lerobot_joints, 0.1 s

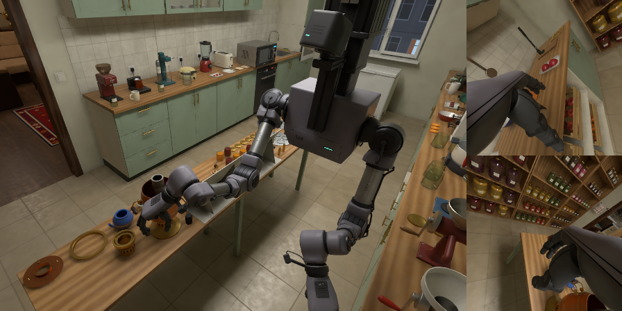R joints 42 -9 75 -31 -88 35, 660 -265 423, 0 0 -100, 78 -62 0, 47, tips 15 16 125, 23 78 125, 5 78 126, -11 40 66, -27 37 59. L joints 12 2 114 151 88 -159, 528 273 334, 4 25 -97, -83 -53 -17, 96, tips 15 12 123, 26 -105 124, 5 -106 125, -16 -106 122, -40 -102 103. Torso joints 628. Base. Camera 951 281 1117, -65 -51 -55, -64 77 4
{"right_j1.pos": 42.2, "right_j2.pos": -8.9, "right_j3.pos": 75.3, "right_j4.pos": -31.0, "right_j5.pos": -88.3, "right_j6.pos": 35.5, "right_grip.pos": 49, "right_thumb_x.pos": 15.1, "right_thumb_y.pos": 15.8, "right_thumb_z.pos": 124.5, "right_index_x.pos": 23.3, "right_index_y.pos": 77.8, "right_index_z.pos": 125.1, "right_middle_x.pos": 5.0, "right_middle_y.pos": 78.0, "right_middle_z.pos": 125.6, "right_ring_x.pos": -11.3, "right_ring_y.pos": 40.0, "right_ring_z.pos": 65.5, "right_little_x.pos": -27.0, "right_little_y.pos": 37.4, "right_little_z.pos": 59.2, "left_j1.pos": 11.5, "left_j2.pos": 2.4, "left_j3.pos": 114.0, "left_j4.pos": 150.6, "left_j5.pos": 88.0, "left_j6.pos": -159.0, "left_grip.pos": 100, "left_thumb_x.pos": 15.0, "left_thumb_y.pos": 12.0, "left_thumb_z.pos": 123.1, "left_index_x.pos": 25.9, "left_index_y.pos": -105.4, "left_index_z.pos": 124.4, "left_middle_x.pos": 5.0, "left_middle_y.pos": -106.2, "left_middle_z.pos": 125.3, "left_ring_x.pos": -16.1, "left_ring_y.pos": -106.3, "left_ring_z.pos": 121.7, "left_little_x.pos": -39.7, "left_little_y.pos": -102.0, "left_little_z.pos": 103.2, "t1.pos": 628.2, "forward.pos": 0.0, "left.pos": 0.0, "turn_left.pos": 0.0}

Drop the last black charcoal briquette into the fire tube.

{"right_j1.pos": 36.2, "right_j2.pos": -8.4, "right_j3.pos": 83.9, "right_j4.pos": -34.1, "right_j5.pos": -92.0, "right_j6.pos": 35.9, "right_grip.pos": 50, "right_thumb_x.pos": 15.2, "right_thumb_y.pos": 15.3, "right_thumb_z.pos": 124.5, "right_index_x.pos": 23.0, "right_index_y.pos": 78.2, "right_index_z.pos": 125.1, "right_middle_x.pos": 5.0, "right_middle_y.pos": 78.2, "right_middle_z.pos": 125.6, "right_ring_x.pos": -11.6, "right_ring_y.pos": 40.6, "right_ring_z.pos": 64.9, "right_little_x.pos": -27.4, "right_little_y.pos": 37.4, "right_little_z.pos": 58.7, "left_j1.pos": 11.5, "left_j2.pos": 2.4, "left_j3.pos": 114.0, "left_j4.pos": 150.6, "left_j5.pos": 88.0, "left_j6.pos": -159.0, "left_grip.pos": 100, "left_thumb_x.pos": 15.0, "left_thumb_y.pos": 12.0, "left_thumb_z.pos": 123.1, "left_index_x.pos": 25.9, "left_index_y.pos": -105.4, "left_index_z.pos": 124.4, "left_middle_x.pos": 5.0, "left_middle_y.pos": -106.2, "left_middle_z.pos": 125.3, "left_ring_x.pos": -16.1, "left_ring_y.pos": -106.3, "left_ring_z.pos": 121.7, "left_little_x.pos": -39.7, "left_little_y.pos": -102.0, "left_little_z.pos": 103.2, "t1.pos": 628.2, "forward.pos": 0.0, "left.pos": 0.0, "turn_left.pos": 0.0}
